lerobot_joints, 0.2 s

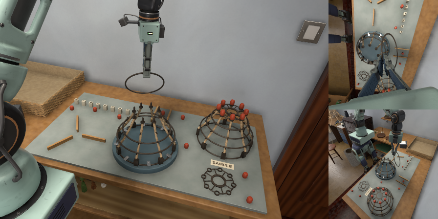R joints 12 33 1 85 0 62 56, 569 -110 313, -1 0 -100, 92 38 0, 5. Torso joints 423. Base. Camera -164 -320 686, 81 15 -57, 23 -97 8
{"j1.pos": 12.2, "j2.pos": 33.5, "j3.pos": 0.9, "j4.pos": 84.8, "j5.pos": -0.4, "j6.pos": 62.1, "j7.pos": 56.1, "grip.pos": 3, "t1.pos": 423.1, "forward.pos": 0.0, "left.pos": 0.0, "turn_left.pos": 0.0}

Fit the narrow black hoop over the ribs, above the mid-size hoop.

{"j1.pos": 12.6, "j2.pos": 32.7, "j3.pos": 0.9, "j4.pos": 86.0, "j5.pos": -0.3, "j6.pos": 61.5, "j7.pos": 55.7, "grip.pos": 0, "t1.pos": 423.1, "forward.pos": 0.0, "left.pos": -0.1, "turn_left.pos": 0.0}
